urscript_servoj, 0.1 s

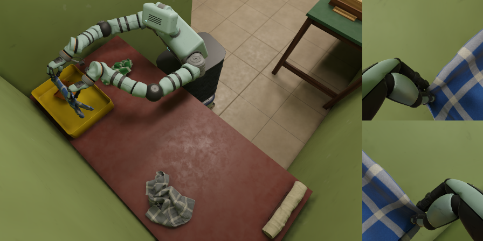R joints 101 45 -41 72 51 -66 59, 817 -128 242, 59 8 -80, 79 11 60, 2, tips 12 26 105, 18 39 104, 7 41 107. L joints 115 36 -64 70 51 -87 95, 794 49 240, 59 8 -80, -79 -11 -60, 1, tips 13 -27 106, 18 -40 105, 3 -42 106. Torso joints 84. Base. Camera 672 790 1178, -25 -32 -91, -81 59 1
servoj([1.7555, 0.7776, -0.7203, 1.2559, 0.8829, -1.1476, 1.0253]) # right
rq_move(250) # right
set_thumb([0.012, 0.026, 0.105]) # right
set_index([0.018, 0.039, 0.104]) # right
set_middle([0.007, 0.041, 0.107]) # right
servoj([2.0148, 0.6355, -1.1237, 1.2187, 0.8874, -1.5143, 1.6667]) # left
rq_move(251) # left
set_thumb([0.013, -0.027, 0.106]) # left
set_index([0.018, -0.040, 0.105]) # left
set_middle([0.003, -0.042, 0.106]) # left
set_torso([0.084])
set_base([0.000, 0.000, 0.0000])

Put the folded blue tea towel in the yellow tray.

servoj([1.7586, 0.7339, -0.7352, 1.1580, 0.8175, -1.0430, 0.9818]) # right
rq_move(255) # right
set_thumb([0.015, 0.046, 0.098]) # right
set_index([0.015, 0.028, 0.099]) # right
set_middle([0.004, 0.032, 0.102]) # right
servoj([2.0022, 0.6064, -1.1450, 1.1355, 0.8080, -1.4139, 1.6419]) # left
rq_move(254) # left
set_thumb([0.015, -0.049, 0.098]) # left
set_index([0.016, -0.027, 0.099]) # left
set_middle([0.004, -0.036, 0.102]) # left
set_base([0.000, 0.000, -0.0003])
